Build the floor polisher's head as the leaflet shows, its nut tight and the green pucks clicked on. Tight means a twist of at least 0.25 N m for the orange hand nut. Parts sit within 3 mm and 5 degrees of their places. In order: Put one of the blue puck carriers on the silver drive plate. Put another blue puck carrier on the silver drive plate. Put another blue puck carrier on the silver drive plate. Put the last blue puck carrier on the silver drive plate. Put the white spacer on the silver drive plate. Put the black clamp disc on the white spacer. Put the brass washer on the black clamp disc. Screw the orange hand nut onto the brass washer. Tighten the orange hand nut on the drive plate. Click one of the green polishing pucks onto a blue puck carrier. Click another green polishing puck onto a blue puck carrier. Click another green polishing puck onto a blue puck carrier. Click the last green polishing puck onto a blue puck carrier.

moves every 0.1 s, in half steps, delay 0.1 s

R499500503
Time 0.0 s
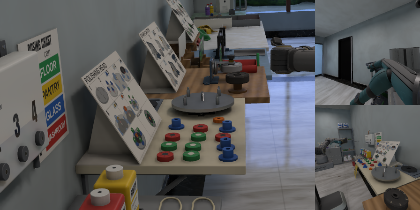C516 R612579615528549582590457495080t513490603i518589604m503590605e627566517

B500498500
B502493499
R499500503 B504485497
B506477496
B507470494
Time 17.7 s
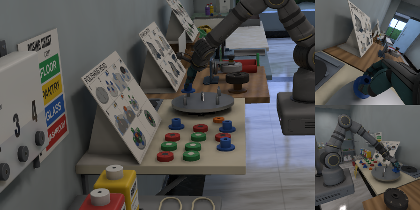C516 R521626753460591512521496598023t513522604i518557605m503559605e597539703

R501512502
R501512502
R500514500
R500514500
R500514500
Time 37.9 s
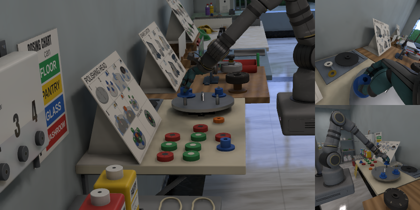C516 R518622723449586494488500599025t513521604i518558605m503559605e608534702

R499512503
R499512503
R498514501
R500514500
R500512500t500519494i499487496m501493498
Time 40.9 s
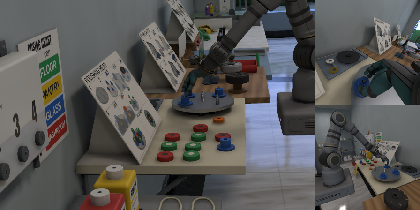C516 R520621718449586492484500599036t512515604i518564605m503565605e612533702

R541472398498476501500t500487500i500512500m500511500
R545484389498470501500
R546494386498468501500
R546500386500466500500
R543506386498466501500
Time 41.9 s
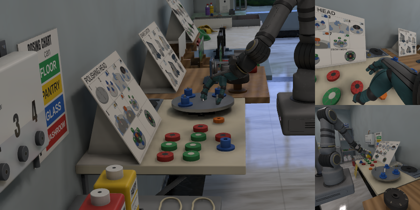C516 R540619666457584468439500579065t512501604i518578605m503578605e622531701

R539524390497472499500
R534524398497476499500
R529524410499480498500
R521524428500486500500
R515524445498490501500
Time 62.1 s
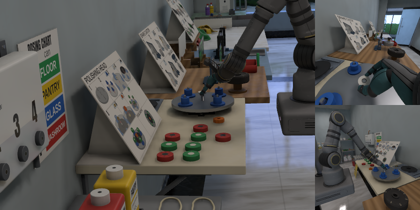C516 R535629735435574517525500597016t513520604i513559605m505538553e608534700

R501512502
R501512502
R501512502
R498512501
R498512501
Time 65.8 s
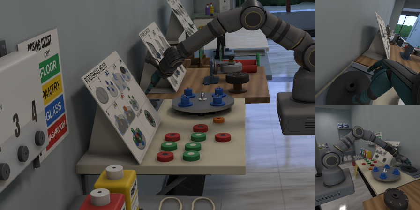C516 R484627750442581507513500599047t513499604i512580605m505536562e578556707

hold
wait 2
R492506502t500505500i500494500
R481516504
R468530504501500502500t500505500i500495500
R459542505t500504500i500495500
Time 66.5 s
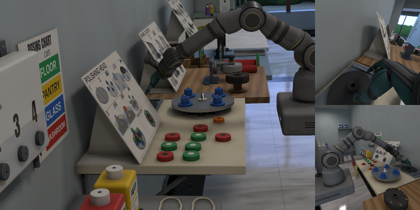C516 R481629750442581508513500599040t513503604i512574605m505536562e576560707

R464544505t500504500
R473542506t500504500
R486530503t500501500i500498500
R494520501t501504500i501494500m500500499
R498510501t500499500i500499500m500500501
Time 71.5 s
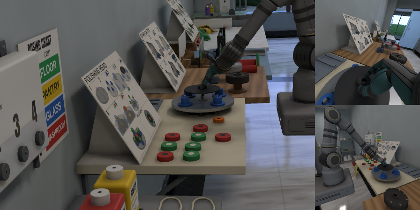C516 R535623735442581509516500599017t513518604i513559605m505538553e616531706

R498512501
R500512500t503516497
R501512502
R501512502
R499512503
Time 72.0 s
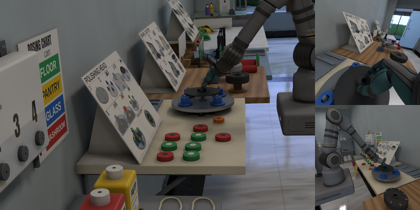C516 R535626735442581509516500599017t514518605i513559605m505538553e613532705

R498514501
R498514501
R500512500t500516496
R498512501
R498512501
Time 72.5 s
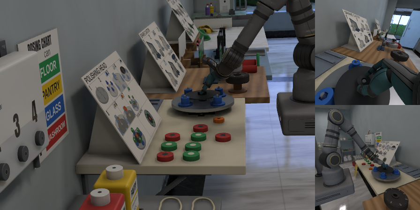C516 R535629735442581509516500599017t514519605i513559605m505538553e611533704

R499512503
R501512502
R501512502
R500508500
R498504501
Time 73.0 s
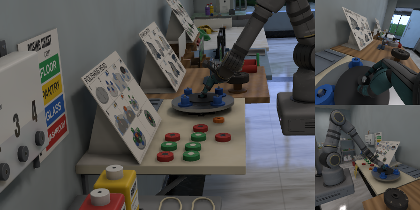C516 R535632735442581509516500599017t513519605i513559605m505538553e609534703

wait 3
Rt501508498i501492498
R498496501t500501500i500499500
R498490501t500499500i500501500
R496482500t500499500i500502500
R491472500t500498500i500502500
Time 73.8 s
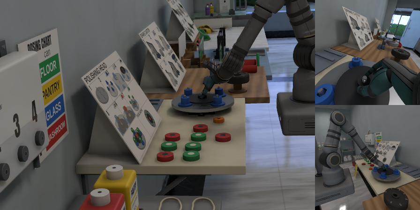C516 R535631735442581509516500599020t513517605i513561605m505538553e610533703

R486468499501496497500t500497500i500502500
R476468498501490495500t500492500i500508500m500499504
R467470498502484492500t500488500i500513500m500500505
R459472496502476487500t500487500i500513500m500500505
R451474495503470485500m500500505
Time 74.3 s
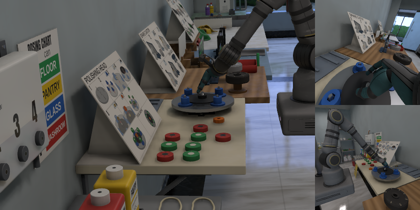C516 R530624735445583506509499600034t513507605i513572605m505537557e612532705

R449478495503464482500m500499504
R449480495505462481500m500500503
R451484495507462480500m500500502
R451486495508462482500
R453490494510462481500
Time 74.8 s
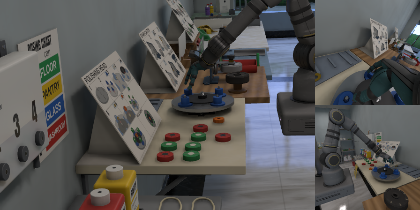C516 R520620733458591496481496598044t513500605i513577605m505537562e609533706

R455490493511460482500
R457492493512460484500
R457492493512460484500
R458494494514462485500
R456496495514462485500e472512500
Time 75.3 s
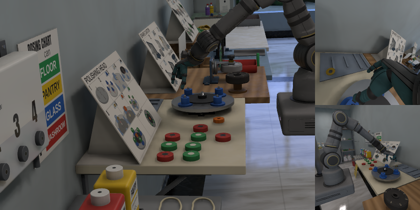C516 R510618731473596493451492587044t513500605i513577605m505537562e604535707

R458498494515462487500
R457498493516462488500
R458498492517462490500
R457500490517462490500
R457502493518462492500
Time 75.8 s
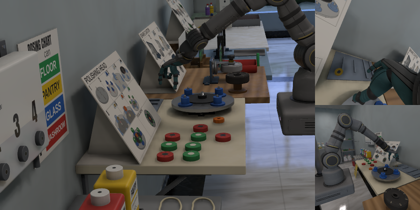C516 R499618729485599501425488565044t513500605i513577605m505537562e597539708

R457504493518462492500
R456508491519462494500
R455512489520462495500
R454516487520462498500
R455520489520464498500
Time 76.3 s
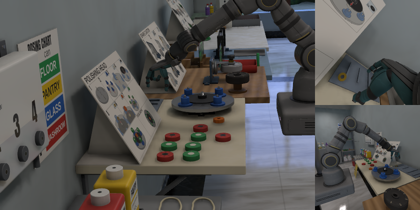C516 R490620728489599511410485540044t513500605i513577605m505537562e590544711

R460528491518468499500
R467532491515472498500
R477534492512478500500
R487534494507484501500
R493528495504490502500
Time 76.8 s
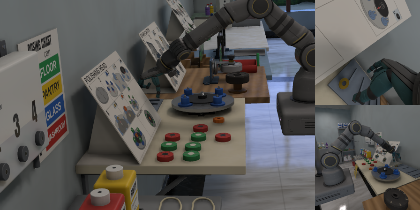C516 R482627725487597521403483516044t513500605i513577605m505537562e584549712

R498520497
R500510500
R501506502
hold
hold
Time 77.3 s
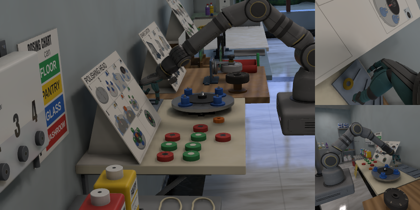C516 R482630725485597521402482513044t513500605i513577605m505537562e583551710

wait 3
Ri500501500
Rt500498500i500504500
Rt500494500i500508500
Rt500491499i500509499
Rt500492498i500507498
Rt500495499
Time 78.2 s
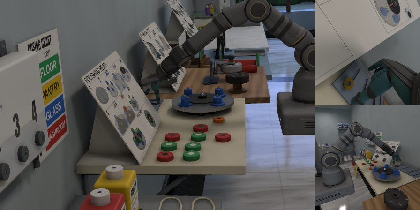C516 R482630725485597521402482513057t513492604i513587604m505537562e583551710

hold
hold
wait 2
Rt500505501i500495499
Rt500509500i500489492
Rt500511495i500488490
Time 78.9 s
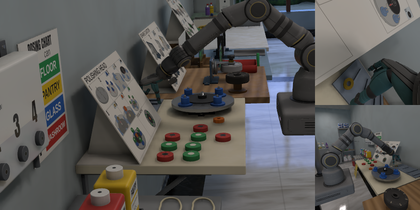C516 R482630725485597521402482513050t513495604i513579604m505537562e583551710

Rt500513488i500490487
Rt500511488i500496494
Rt500509491i500496496
Rt500504496i501497499
Rt500503498i500497499
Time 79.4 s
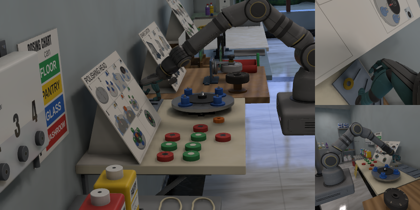C516 R482630725485597521402482513027t513512591i513567591m505537562e583551710

hold
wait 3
R499508498
R500522496
R500540491e484520472
R500552491e479528464
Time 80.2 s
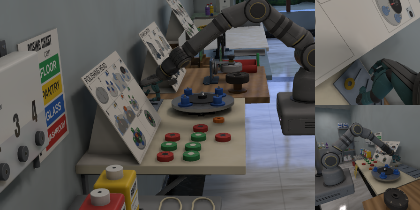C516 R482633724485597521403482513026t513513590i513566591m505537562e581552708

R499554494e479530464
R500546496502500499500e481528467
R501532497e488522475
R500520500e493516483
R501510502e495508491
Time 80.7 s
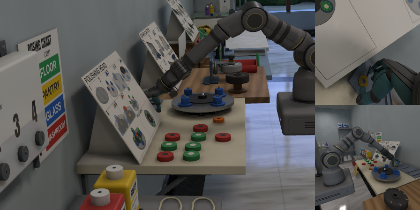C516 R481644723486597522402483513026t513513590i513566591m505537562e578558702

Re498502497
hold
hold
Rt500502500i500497500
Rt501504500i501495500
Ri501495500
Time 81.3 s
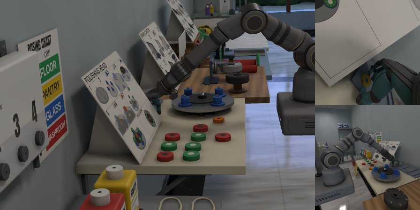C516 R482644723486596522402483513023t513514590i513564591m505537562e578558701

Rt500503500i500495500
Rt500502500i500495500
Ri501495500
Rt500502500i500495500
Rt500504500i500495500
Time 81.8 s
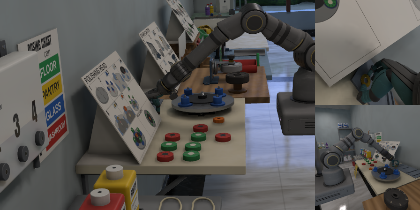C516 R482644723486596522402483513016t514518590i514556592m505537562e578558701

Rt500501500i500499500
Rt500502499i500498499m500500499
Rt501503499i501497498m500500497
Rt501504499i501495498
Rm500500497
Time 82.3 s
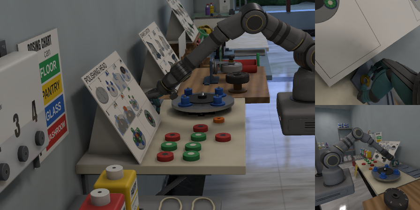C516 R482644723486596522402483513015t514519591i514556592m505537560e578558701

R498502501m500500497
Rt500504498
hold
Rm500500497
hold
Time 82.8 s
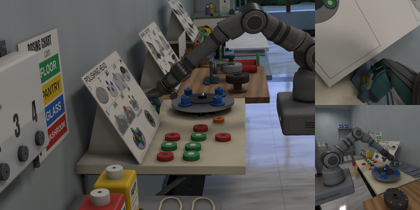C516 R482644723486596522402482513014t514519591i514556592m505537557e578558701

hold
R499496503
R499490503
R499484503
R501482502
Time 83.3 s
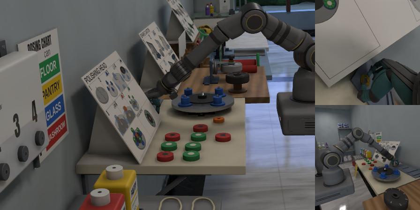C516 R481643723486596522402483513014t514520591i514557592m505537555e578557702

R503480501
R505476501
R516462504497504499500
R533452509496508498500
R558442517493516495500e551444512
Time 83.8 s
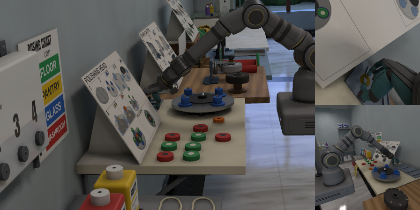C516 R484636724487597521403483515014t514520591i514557592m505537555e582552706

R580442523489526493500e563438510
R594448527486534492500e570440511
R598458527485538490500
R598466527483540491500
R599472529483540491500
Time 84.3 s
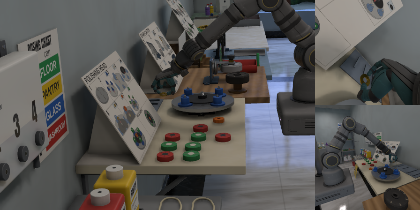C516 R502625728495599514408490537014t514520591i514557592m505537555e598539708

R600478530483540494500
R602484529483540494500
R599492529485536495500
R594502527486532496500
R575516522489522497500
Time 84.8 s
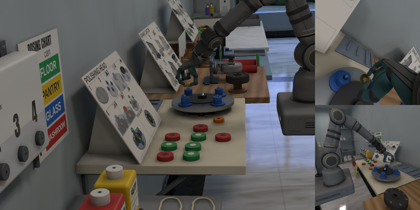C516 R525621734501600502423499563014t514520591i514557592m505537555e614532711

R553528516494516497500
R528528509496508498500
R512522505
R504514502
hold
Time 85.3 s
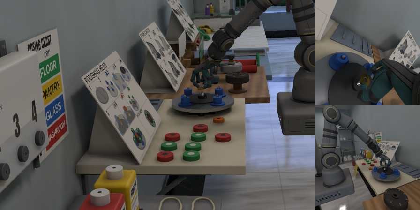C516 R535626736502600498429503570014t514520591i514557592m505537555e616531711

hold
hold
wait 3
R500502500501500502500
R500504500501500506500
R502506499501500506500
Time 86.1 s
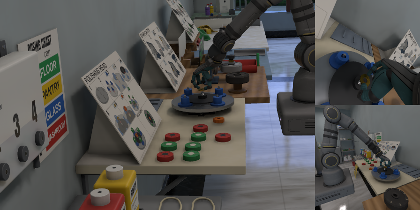C516 R535628736500600498429501570014t514520591i514557592m505537555e616531711

R500506500500500504500
R500510500
R500510500
R500510500
R498510501
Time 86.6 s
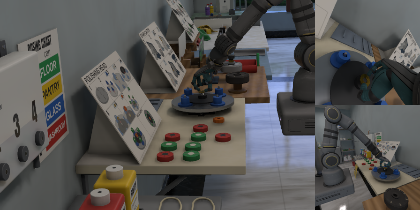C516 R535629736499600498429500570014t514520591i514557592m505537555e615531711

R499512503
R499510503
R501508502
hold
hold
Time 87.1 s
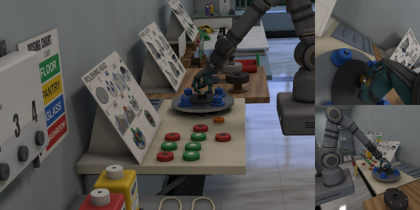C516 R535632736499600498429500570014t514520591i514557592m505537555e613532710

R498500501
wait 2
Rt499501499i500497499
R501498502t499500500i500499500
R501496502t500499500i500501500
R500494500t500498500i500502500
R498490501t500497500i500504500
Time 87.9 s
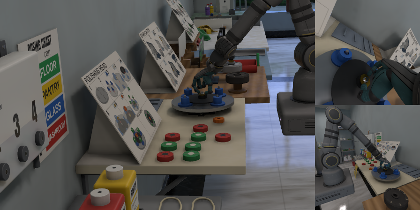C516 R535631736499600498429500570015t514519591i514557592m505537555e613532711

R499484498t499492500i499509499m500500504
R503472489t499489502i498513501m500500505
R508462474t499486508i499516508m500500505
R513462451t500486512i500517513m500500504
R519468429t501489510i500511510
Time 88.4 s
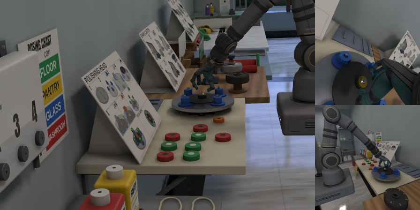C516 R536626733498600498429500570038t513505597i512575598m505537560e619530711

R526480409502498499500t501495505m500500502
R531490397t500499502
R531500393501496497500t499499501
R530508395501498497500
R524514406501498497500
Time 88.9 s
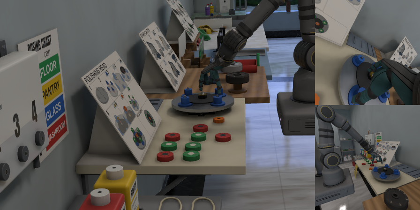C516 R542623711499600499428500569050t513497605i513583605m505536562e625529709

R522518418
R516522436
R511526455
R506522474
R502516487
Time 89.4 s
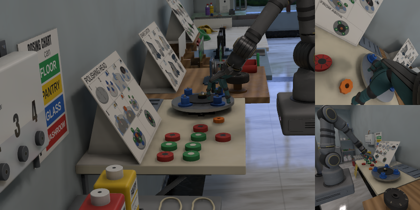C516 R546628694500600500427500569051t512496605i513582605m505536562e621530705

R500510496
hold
R498502501
hold
hold
hold
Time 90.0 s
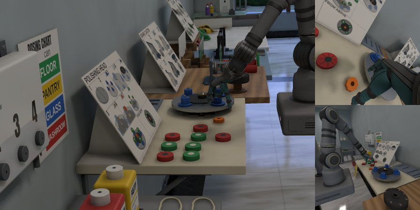C516 R546629694500600500427500569058t512491604i512588604m505536562e620530705

hold
hold
Rt500499500i500502500
Rt500496499i500504499
Rt500494499i500505499
Ri500504499
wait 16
R498502501t500502501i500498501
R497510499t500510501i500490501
R496522498500498500500t500515501i500485501
R495540496t500511500i500488500
